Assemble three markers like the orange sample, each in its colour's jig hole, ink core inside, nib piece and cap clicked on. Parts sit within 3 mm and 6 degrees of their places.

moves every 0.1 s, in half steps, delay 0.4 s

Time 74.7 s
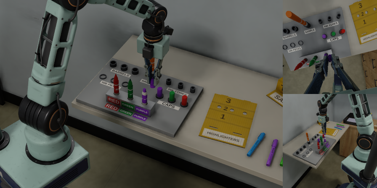C542 R513775565501600501589499454014e456657516

hold
hold
R502506501
R503512503
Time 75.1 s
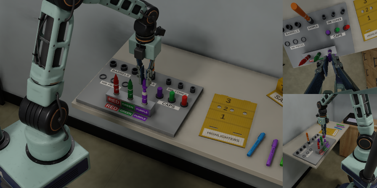C542 R510777565500600500589500454014e456657515

R500516502
R500518500
R500518500
R500516500
R500514500
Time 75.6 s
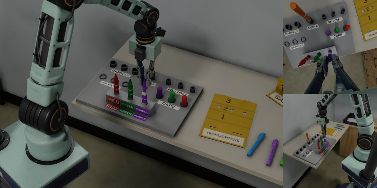C542 R510778565500600500589500454014e457658517

R500514500
R500516500
R500520500
R498526500
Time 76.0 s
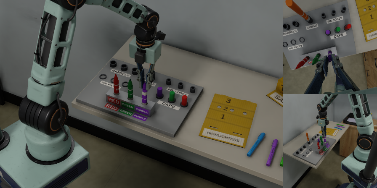C542 R510782565500600500589500454014e458658518

R498530499
R498536499
R498538499
R498540499
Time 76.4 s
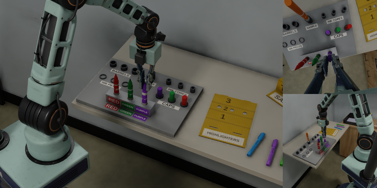C542 R510782565500600501589500454014e458659519

R498538499
R498524499
R498510499
R498502499
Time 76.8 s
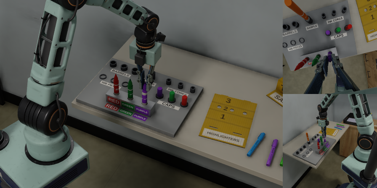C542 R510783565500600502589500454014e458659519

R500496498
R500494498
hold
hold
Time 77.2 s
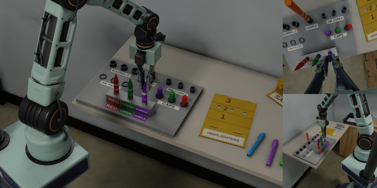C542 R510783565500600501589500454014e458659518

hold
R500506500
R500512500
R498514500
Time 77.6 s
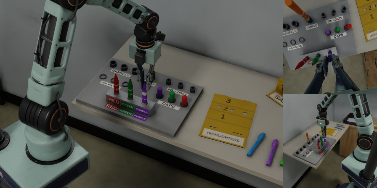C542 R510782565500600500589500454014e458658518

R498512500
R500512500
R500514500
R500518498
R498524499
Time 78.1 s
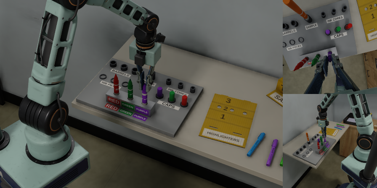C542 R510784565500600500589500454014e458659519

R498530499
R498534499
hold
hold
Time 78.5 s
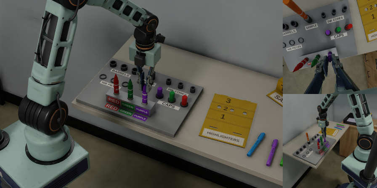C542 R510784565501600501589500454014e459659519

R497514497
R497496497
R499488496
R500482498
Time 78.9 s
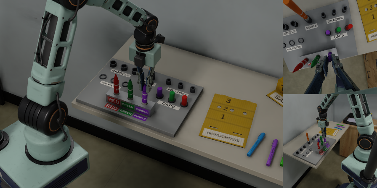C542 R510785565501600501589500454014e459659520

hold
R500496500
hold
hold
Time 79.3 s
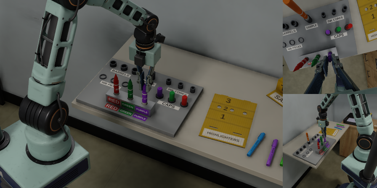C542 R510783565500600501589500454014e458659518

R500508500
R500514500
R500512500
R500506500500500500514
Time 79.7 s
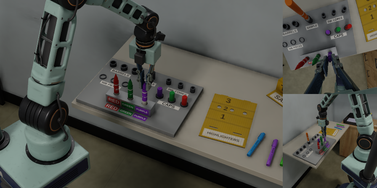C542 R510782565500600500589500454014e458658518

hold
hold
hold
R500498500
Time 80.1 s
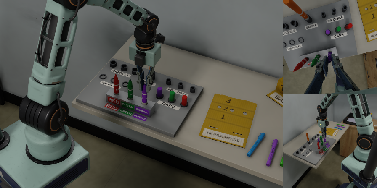C542 R510784565500600500589500454015e458659519

R500488500
R500472500
R502450500
R506436499500500500504
